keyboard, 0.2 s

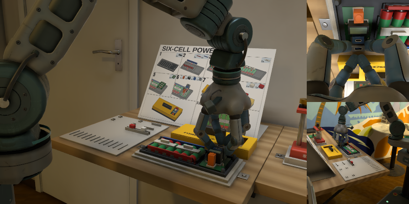R 173 249 601, 7 99 14, -23 -12 97, 15, tips 0 -25 155, 27 0 156, 0 9 148, -8 0 147. Base. Camera 1095, 0 24 97, 100 -2 0

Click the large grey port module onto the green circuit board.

> r5 x15
